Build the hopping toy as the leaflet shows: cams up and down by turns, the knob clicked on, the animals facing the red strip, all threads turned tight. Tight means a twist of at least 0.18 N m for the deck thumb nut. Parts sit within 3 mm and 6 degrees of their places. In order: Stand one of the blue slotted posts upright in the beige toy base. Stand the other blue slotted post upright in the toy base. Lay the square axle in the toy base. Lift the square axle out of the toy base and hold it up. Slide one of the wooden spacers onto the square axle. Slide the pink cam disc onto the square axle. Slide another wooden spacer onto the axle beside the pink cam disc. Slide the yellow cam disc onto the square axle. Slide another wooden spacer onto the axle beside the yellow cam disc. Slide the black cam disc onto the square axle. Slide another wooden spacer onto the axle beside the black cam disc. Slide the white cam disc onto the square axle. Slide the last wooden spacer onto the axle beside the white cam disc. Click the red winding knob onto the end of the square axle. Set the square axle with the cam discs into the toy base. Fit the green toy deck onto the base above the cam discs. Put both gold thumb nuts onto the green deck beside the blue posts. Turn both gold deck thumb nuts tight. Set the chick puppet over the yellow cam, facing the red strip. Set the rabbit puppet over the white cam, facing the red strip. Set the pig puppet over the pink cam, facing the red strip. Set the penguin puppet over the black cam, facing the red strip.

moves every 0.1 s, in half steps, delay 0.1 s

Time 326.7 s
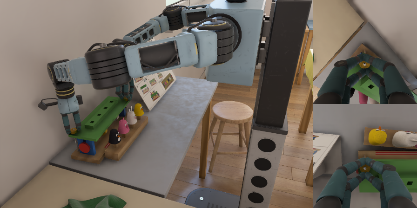C528 R461627507500600500468500405000t519497630i519506631m481505629r481498630e517552556 L420626445500600500465500594000t519502627i519494631m481499628r481505631e470549391

Rt500489502i500510501m500511502r500487502 Lt500513504i500491500m500485504r500509500
R502498501 Lm500485504r500510501
Ri500507501 Lm500489502
Ri500503501 Lm500496501r500503501
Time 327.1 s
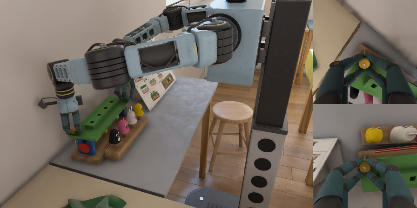C528 R460626507500600500462500408011t519486631i519513631m481513630r481487631e517552556 L419626445500600500472500596011t519514631i519487631m481488630r481513630e470550391

Ri500501500
hold
hold
R502498501500456500500 L504498501500456500500e499494504
R502498501500412502500 L504498501500410500500
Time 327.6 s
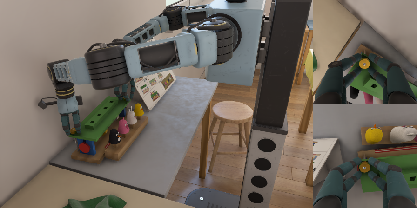C528 R460626507500600500463500407015t519485632i519515631m481515631r481485631e517552556 L420626445500600500470500595014t519516631i519485631m481484631r481516631e470550391

R504500501500382502500 L502498501500378500500
R504500501500374502500 L502500501500370500500
R502500501502372501500 L502498501498370500500
R502498501502370501500 L502498501498368500500
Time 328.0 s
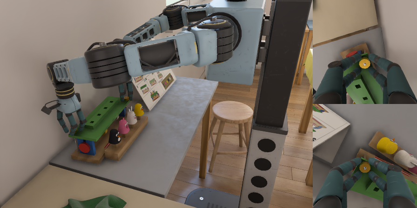C528 R461627507500600500531500405015t519485632i519515631m481515631r481485631e517552556 L420626445500600500415500553014t519516631i519485631m481484631r481516631e470549391

R502498500502370500500 L502498501500368500500
R502498500500370500500 L504498501500368500500e496496507
R502500501500370500500 L504498499500368500500
R502498501500370502500 L502498500500368500500
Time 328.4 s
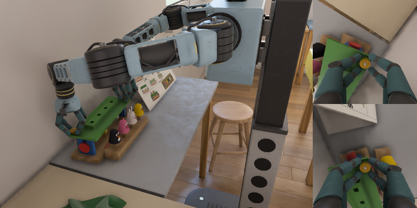C528 R460626507500600500589500455015t519485632i519515631m481515631r481485631e517551555 L420626445500600500403500476014t519516631i519485631m481484631r481516631e470549391

R504498501500370502500 L502498501500368500500
R504498501500370502500t500506500i500495500m500495500r500506500 L502498501500368500500t500495500i500504500m500505500r500494500
R504500501500370502500 L502498501500368500500
R502500501500372502500t500506500i500495500m500495500r500506500 L502498500500368500500t500495500i500504500m500506500r500494500
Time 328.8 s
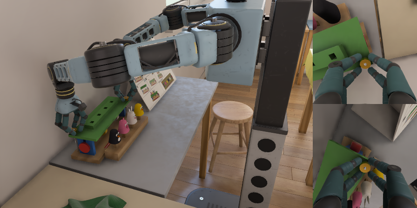C528 R461626507500600500595500532010t519488632i519513631m481513631r481487631e517551556 L420626445500600500450500414010t519513631i519486631m481486631r481514632e470549391

R502500501500372500500t500506500i500495500m500495500r500506500 L502498500500368500500t500495500i500504500m500506500r500494500
R502498501500386500500t500506500i500495500m500495500r500506500 L502498501500384500500t500495500i500504500m500506500r500494500e499496504
R502498501500458500500t500504499i500495500m500495500 L502498501500458500500t500495500i500504500m500506500r500495500
R502498501500540500500t500507496i500491496m500491496r500510495 L502498501500542500500t500496500i500505500
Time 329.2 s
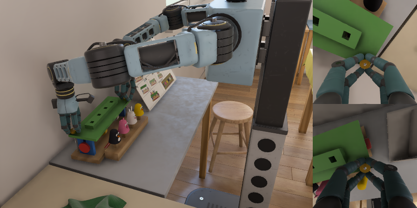C528 R460626507500600500550500587000t519494632i519509631m481508631r481493632e517551556 L419626445500600500521500402000t519507631i519491631m481492632r481507632e470549391

R502498501500600500500t500520487i500471481m500472481r500530480 L504498501500602500500t500499500i500503500m500502499r500498499
R502500501500624500500t500532476i500457461m500457461r500543459 L504498501500626500500t500486492i500521488m500522487r500476486
R502498501500628500500t500534473i500455454m500455455r500545453 L502498501500632500500t500473481i500538470m500539468r500459467
R502498501500630500500t500531475i500457455e500500498 L502498501500632500500t500466472i500545454m500545453r500455452
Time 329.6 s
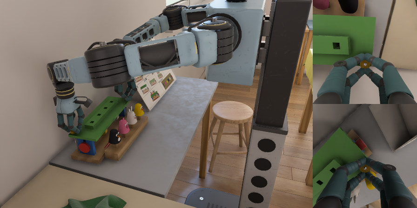C528 R460627507500600500588500547000t519499629i519505630m481504629r481497630e517552556 L420626445500600500465500406000t519503630i519495630m481497630r481504631e470549391

R502498501500630500500t499530475r500543454 L502498501500632502500t499469474i500542456
R502498501498630500500i500456455 L504498501500632502500t499470475
R502498501498630500500m500458457 L502498501500632502500i500543456
R502498501498630499500 L502498501498632500500
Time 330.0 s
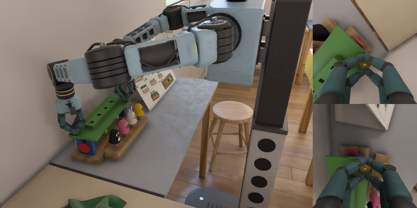C528 R460626507500600500596500471000t519499629i519506631m481503629r481497630e517552556 L420626445500600500408500460000t519502629i519495630m481497630r481504631e470549391

R502498501500630498500m500458457 L502498501498632500500e498496507
R502500501500630498500i500455454e497498495 L502498501500632500500i500544455
R502500500500630500500 L502498501500632500500r500454451
R502498500500630500500 L502498501500632500500
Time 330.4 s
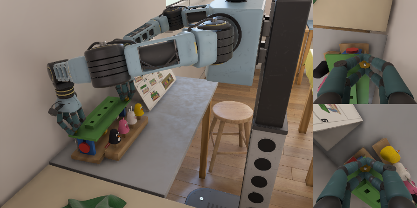C528 R460626507500600500547500412000t519499629i519507631m481504629r481496631e517552556 L420626445500600500408500538000t519502629i519494631m481497630r481505631e470549391

R502498500500630500500 L502498501500632500500i500545454
R502500501498622500500t500530476i500455454m500460459r500544454 L502498501500624500500t499470476i500545454m500544454r500454451
R502500501498586500500t500522485i500463469m500468473r500536469 L502498501500588502500t499479485i500537469m500536469r500462467
Rt500503497i500486491m500491494r500512491 L502498501500546502500t499497497i500514491m500512492r500486490
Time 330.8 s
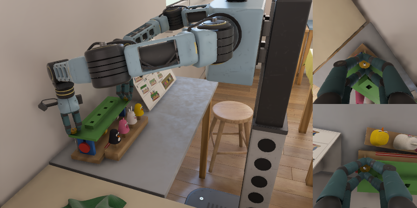C528 R461626507500600500473500404000t519499629i519507631m481502629r481496631e517552556 L420626445500600500460501592000t519502629i519493631m481497630r481505632e470549391

Rt499488502i500506499m500510502r500492499 Lt500512502i500494499m500491500r500508499
R502498501500504500500t499487502i500509500m500512502r500490500 Lt500513502i500491500m500488501r500510500
Ri500508501m500511502 Lt500510502i500492501m500490501
R502498501500500500500 Lm500492501
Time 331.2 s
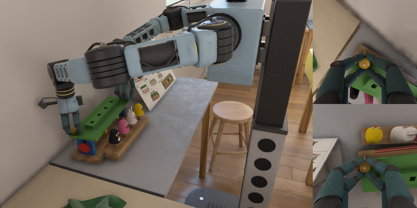C528 R460626507500600500462500408009t519487631i519512630m481511630r481488631e517552556 L419626445500600500472500596009t519513631i519488630m481489631r481512631e470549391

Lm500497500r500502500
hold
hold
R504500501500456500500 L504498501500456500500
R504500501500412500500 L504498501500410500500
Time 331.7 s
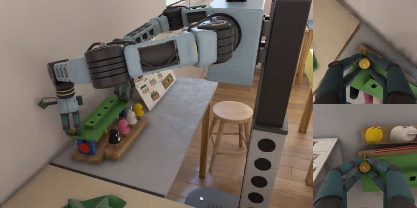C528 R460626507500600500462500408014t518484631i519515631m481516631r481485631e517552556 L419626445500600500472500596014t519515631i519485631m481484631r481515631e470549391

R504498501500382500500 L504498501500378500500
R502498500500374502500 L502500500500370500500e499496504
R502498500500370502500 L502500500500370500500
R502498501500370502500 L502498501500368500500
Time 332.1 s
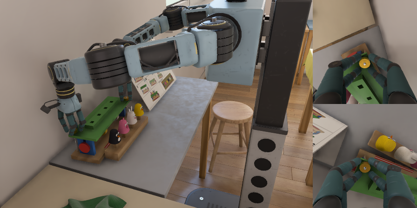C528 R461626507500600500521500402014t518484631i519515631m481516631r481485631e517552556 L420626445500600500421500562014t519515631i519485631m481484631r481515631e470549391

R502498501500370502500 L502496501500368500500
R502500501500370502500 L502498501500368500500
R502500501500370502500 L502498501500368500500
R502500501502370501500 L502498501500368500500
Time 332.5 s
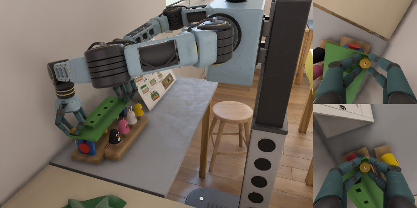C528 R460626507500600500584500446014t518484631i519515631m481516631r481485631e517552556 L420626445500600500401500486014t519515631i519485631m481484631r481515631e470549391

R502498501502370501500 L502498501500368500500e498496507
R502498501500370502500t500505500i500495500m500495500r500505500 L504498499500368500500t500495500i500505500m500504500r500495500
R504498501500372500500 L504498499500368500500
R504500501500372500500t500505500i500495500r500505500 L504498501500368500500t500495500i500505500m500504500r500495500
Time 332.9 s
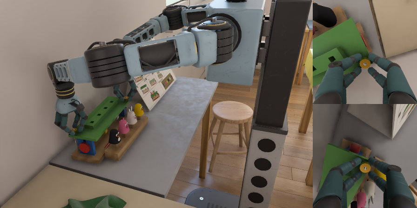C528 R460626507500600500597500523013t518485631i519514631m481515631r481486631e517552556 L419626445500600500441500419012t519514631i519486631m481485631r481515631e470549391

R502500501500370502500t500505500i500495500m500495500r500505500 L502498501500368500500t500495500i500505500m500504500r500495500
R502498501500384502500t500505500i500495500m500495500r500505500 L502498501500384500500t500495500i500505500m500504500r500495500
R502498501500458502500t500505500i500495500m500495500r500505500 L502498501500458500500t500495500i500505500m500504500r500495500
R502498501500542500500t500504500i500496500m500495500r500505500 L502498501500542500500i500504500m500505500r500496500
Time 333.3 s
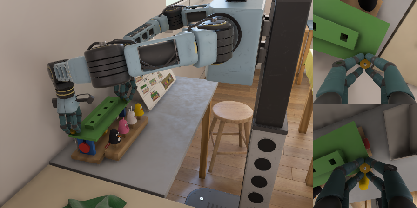C528 R460627507500600500555500584000t518492631i519508631m481509631r481491631e517552556 L420626445500600500515500401000t519508631i519492631m481490631r481508631e470549391

R502500501500600500500t500509496i500486493m500487494r500514493e500496498 L502498501500602500500
R502500501500624498500t500518488i500472481m500472482r500527481 L502498501500626500500t500492496i500512494m500510495r500488494e499494504
R502500501500628498500t500529479i500459465m500459466r500540466 L502498501500632500500t499478487i500532479m500529481r500468479
R502498500500630500500t500533474i500455456m500455456r500544456 L502498501500632500500t499468476i500544459m500542462r500456459
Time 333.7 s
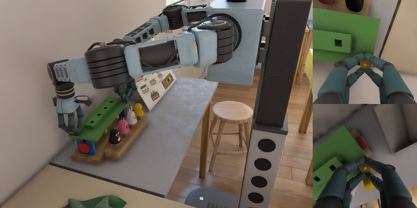C528 R461627507500600500583500556000t519495631i519505631m481506631r481496630e517551556 L420626445500600500475500403000t519506631i519493632m481493631r481506632e470549391

R502498501500630500500t500534473i500455453m500455453r500544454 L504498501500632500500t500466472i500546451m500544455r500455452
R502498501498630500500t500533474 L502498501500632500500t500469475i500545453m500543456
R502498501498630500500 L502498501500632500500
R504498501500630500500 L502498501500632502500i500546452
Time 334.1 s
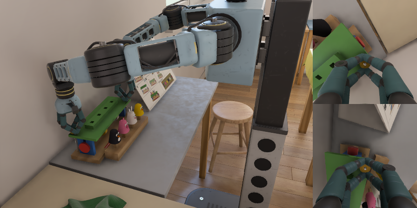C528 R460627507500600500598500481000t519496630i519505631m481506631r481497630e517551556 L420626445501600500413500451000t519501628i519495631m481496630r481504631e470549391

R502498501500630498500 L502498501500632502500
R502498500500630498500 L502498501500632500500i500546451
R502498500498630500500 L502498501500632500500e499498504
R502498500500630500500 L504498501500632500500
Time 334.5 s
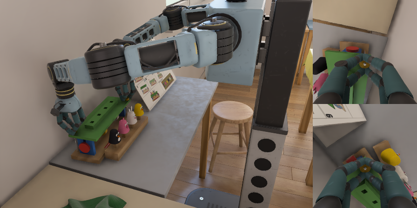C528 R461627507500600500555500417000t519496630i519505631m481506631r481497630e517552556 L420626445500600500404500529000t519501628i519494632m481496630r481504631e470549391

R502496501500630500500 L504498501500632500500
R502496500500622498500i500455454m500455454r500543455 L502500501500624500500t499471477i500547451m500542457r500456454
R502498501498586500500t500523484i500464470m500464470r500534471 L502500501500588500500t499480486i500539467m500534472r500464469
R502498501498544500500t500503496i500489491m500489491r500509492 Lt499501498i500513490m500509493r500490492
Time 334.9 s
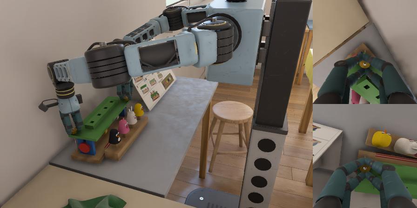C528 R461627507500600500481500402000t519496630i519505631m481506631r481497630e517553556 L420626445500600500453500588000t519501628i519493632m481496630r481504631e470549391

Rt500486502i500512500m500510500r500487501 Lt500516503i500491499m500488501r500512500
Rt500483503i500515501m500513501r500485501 Lt500517503i500488500m500486502r500514501
Rt500487503 Li500489501
Lm500493501r500507501
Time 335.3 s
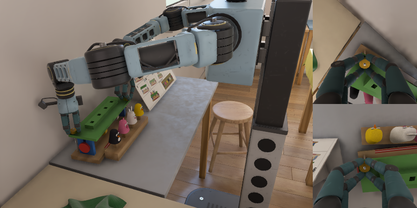C528 R460626507500600500462500407008t519487630i519511630m481512630r481489630e517553556 L420626445500600500471500596009t519513630i519488631m481488630r481512630e470549391

hold
hold
hold
R502488501t500494500i500506500m500506500r500494500 Lt500505500i500495500m500494500r500506500
R502476500500496500500t500487500i500513500m500513500r500487500 Lt500507500i500493500m500493500r500507500
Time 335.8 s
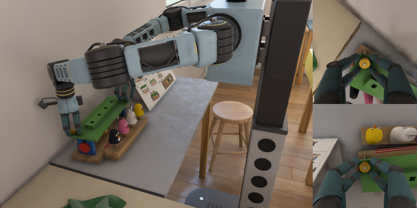C528 R461626507500600500462500407021t519481631i519519631m481519631r481481631e517553556 L420626445500600500471500596021t519519631i519481632m481481631r481519631e470549391

R493460489497472503500
R483452475493442504500
R472452462490406509500i500503500
R463460452486382512500
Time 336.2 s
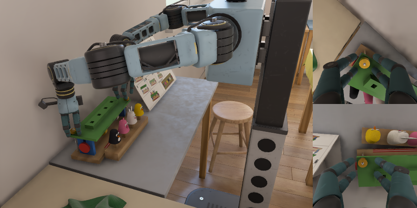C528 R459621506499600498477498403045t519469631i519531631m481530631r481470631e517551556 L420626445500600500471500596034t519525631i519475632m481475631r481525632e470549391

R455474445486370518500
R449488445487366522500 L502498501500494500500
R449506445488366526500 L502498501500456500500
R454518448489370530500 L502498501500414502500
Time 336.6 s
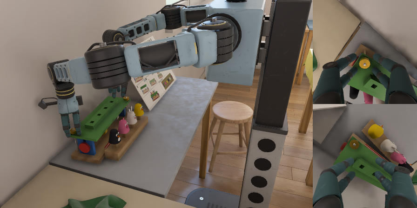C528 R451616496497599488549491413047t519468631i519531631m481532631r481468631e514551549 L420626445500600500470500595035t519526631i519474632m481475631r481525632e470549391

R465522457490394527500 L502498500500384502500e497496505
R478522469493424522500 L504498499500372500500
R490520484497456513500 L504496501500368500500
R499522494 L502498501500368500500
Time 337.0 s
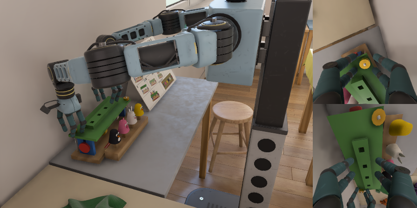C528 R444619488494597478593497463047t519468631i519531631m481532631r481468631e512555541 L420626444500600500421500562035t519526631i519474632m481475631r481525632e470549391

R502530500 L502498501500368500500
R502536501 L502498501500368500500
R502536501 L499498504500368500500
R504528501 L498498507500368500500e495498514
